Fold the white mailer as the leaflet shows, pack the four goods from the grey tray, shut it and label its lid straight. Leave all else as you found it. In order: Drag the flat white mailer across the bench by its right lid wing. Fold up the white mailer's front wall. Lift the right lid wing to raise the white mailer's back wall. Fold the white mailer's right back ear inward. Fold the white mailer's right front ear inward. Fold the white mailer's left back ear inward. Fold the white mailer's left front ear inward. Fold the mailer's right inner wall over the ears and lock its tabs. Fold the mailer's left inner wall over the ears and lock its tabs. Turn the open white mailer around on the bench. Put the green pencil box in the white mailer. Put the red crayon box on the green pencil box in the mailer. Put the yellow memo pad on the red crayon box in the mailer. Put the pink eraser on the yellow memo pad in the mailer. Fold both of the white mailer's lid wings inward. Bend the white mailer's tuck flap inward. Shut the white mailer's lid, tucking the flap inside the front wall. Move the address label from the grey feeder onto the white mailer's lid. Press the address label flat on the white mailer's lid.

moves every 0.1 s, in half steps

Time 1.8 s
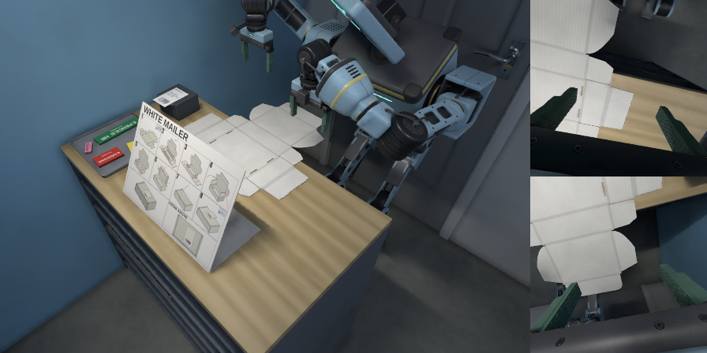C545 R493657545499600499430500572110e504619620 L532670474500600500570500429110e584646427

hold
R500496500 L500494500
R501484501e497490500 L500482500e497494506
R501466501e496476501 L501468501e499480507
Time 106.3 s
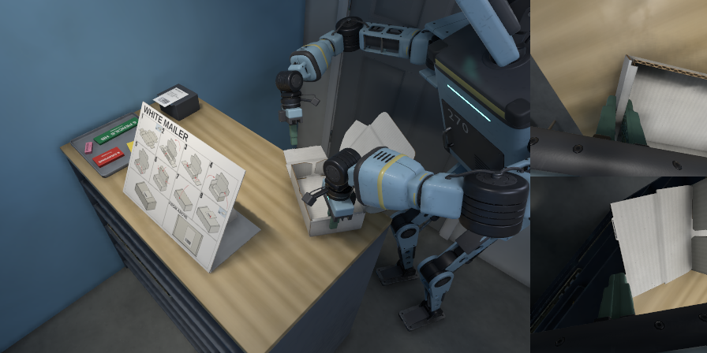C545 R523708498507590457515456411000e576642569 L544703402500600500483500599009e597622352

hold
hold
hold
R499532501e497506494
R499558499e493518487
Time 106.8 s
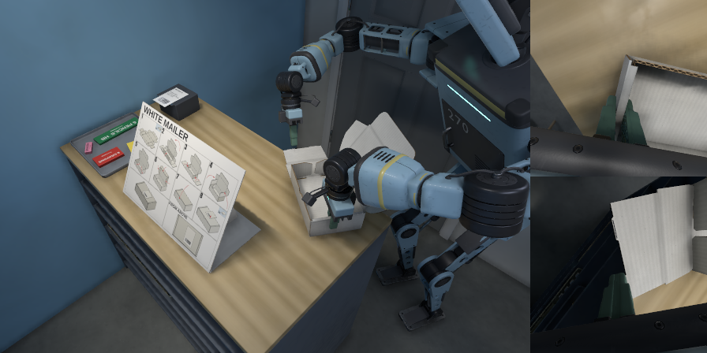C545 R523709497507590457515456411000e576643569 L544703402500600500483500599009e597622352

R503544486e490512487
R504512476
R503482480
R501464490
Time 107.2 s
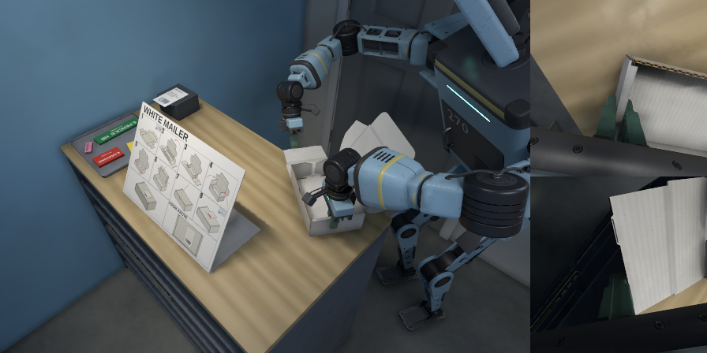C545 R524716494508590457515456411000e574644567 L544703402500600499483501599009e597623352

R501454493
R501450490500498500500
R503448486
R504448479
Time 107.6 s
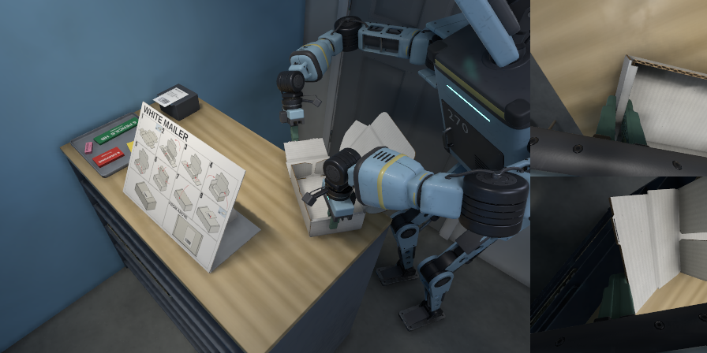C545 R524704492507590457515456411000e574641567 L544703402500600499483501598009e597622352

R507448473501500501500 L500500500
R505448466504500501500e486476483
R504450459e480474475
R502454452503500500520
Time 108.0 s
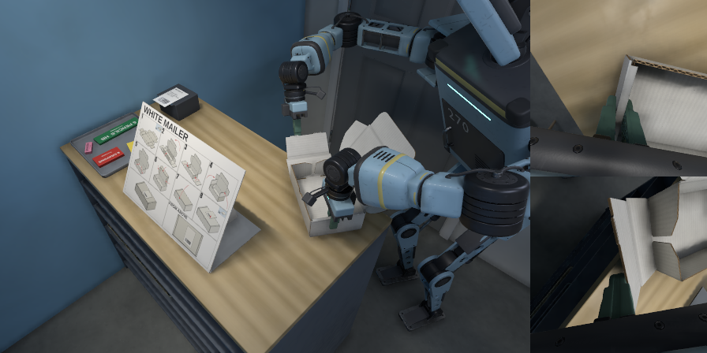C545 R525694486507591459516458411000e572636564 L544703402500600499483501598009e597622352

R502464452500500500500
R502472452493500499535
R504484450486500497500
R504498448479500496531
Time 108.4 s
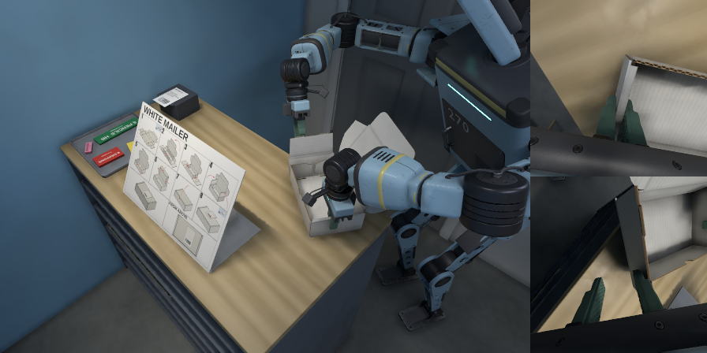C545 R526686474508589454515454413042e568635560 L544703402500600499482501598009e597622352

R502520452474500495500
R499536458474500495517e499530496
R500536466482500496500
R500528472490500499490
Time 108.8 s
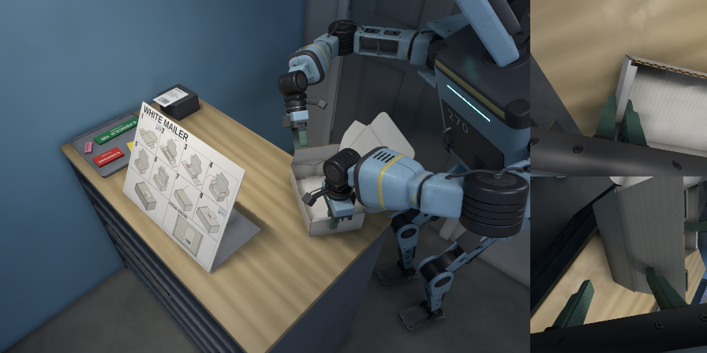C545 R526692465511579440513439422072e567641557 L544703402500600499482501598009e597623352

R501518470504500501500
R504514467518500504487
R505510466528500505500
R507510470531500505495
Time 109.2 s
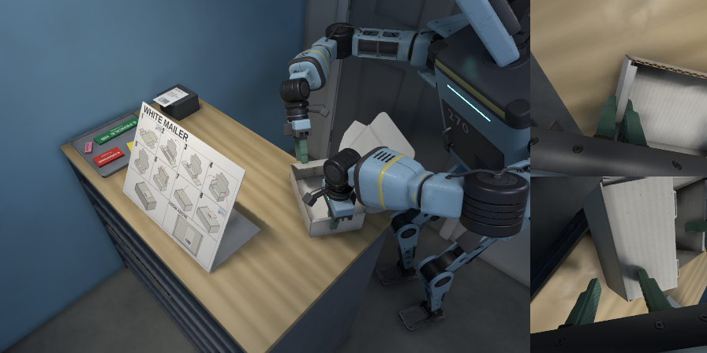C545 R526694458509585448515447416051e563640550 L544703401500600499482501598009e597622352

R505508472533500507500
R504510476533500507500
R501514484530500507500e481472445
R500518494526500505500
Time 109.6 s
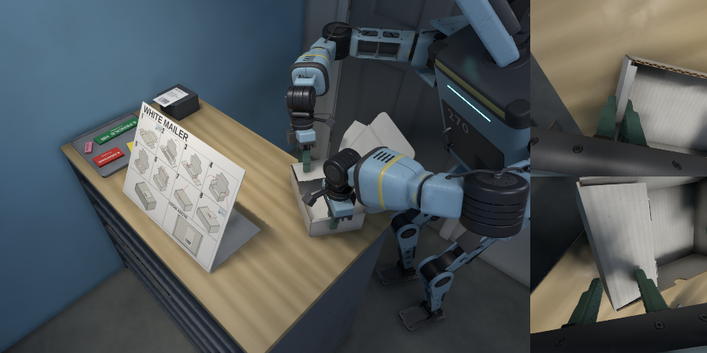C545 R527696453505595468516467407047e558634538 L544703401500600499483501598009e597622352

R500516500524500504500
R500514500524502504500
R499510499523500505500
R499514501521500504497
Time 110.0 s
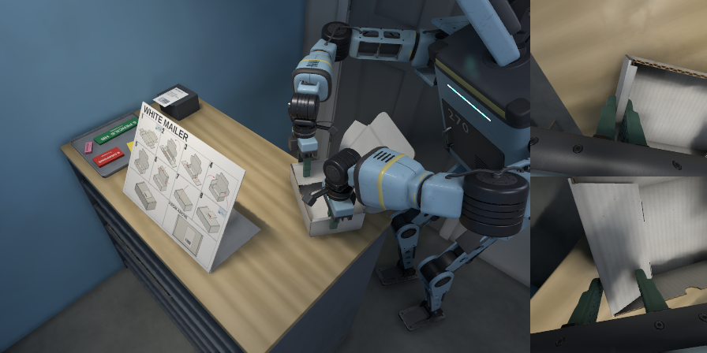C545 R527698452503598482517482403047e556631530 L544703402500600499483501598009e597622352

R499524504528500505500
R497532509533500507496
R497534509533500507500
R497532511528500505492
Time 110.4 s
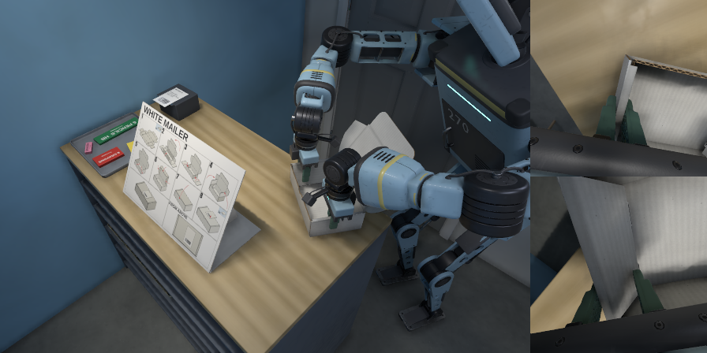C545 R527704454499600506517506402041e555631519 L544703402500600500483500598009e597622352

R497520511517500503500
R499512510504500501496e500496497
R497508509493500504500
R496508507486498509493
